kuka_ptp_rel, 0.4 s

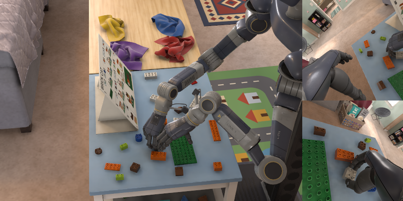R joints 14 38 -61 67 43 -51 -17, 532 43 782, 0 1 -100, 62 79 1, 26, tips 15 27 124, 24 68 125, 6 68 125, -10 40 63, -21 40 58. L joints 56 49 -73 115 30 -90 37, 483 217 964, 0 -1 -100, -100 0 0, 96, tips 15 12 123, 21 -106 124, 4 -106 125, -13 -107 122, -28 -104 102. Torso joints 603. Base. Camera 671 1282 2138, -7 -74 -66, -99 10 -1

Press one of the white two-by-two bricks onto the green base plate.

R: PTP_REL {A1 1.37, A2 -6.63, A3 0.12, A4 14.78, A5 -20.47, A6 -8.58, A7 24.25}
R: GRIP(10.8)
R: SET_thumb({thumb_x 0.2, thumb_y 1.5, thumb_z -0.2})
R: SET_index({index_x -0.1, index_y -2.7, index_z -0.2})
R: SET_middle({middle_x 0.0, middle_y -1.8, middle_z -0.1})
R: SET_ring({ring_x 0.1, ring_y -0.1, ring_z -3.9})
R: SET_little({little_x -0.2, little_y 0.5, little_z -2.7})
L: PTP_REL {A1 0.06, A2 -0.02, A3 -0.01, A4 0.08, A5 0.01, A6 -0.02, A7 -0.01}
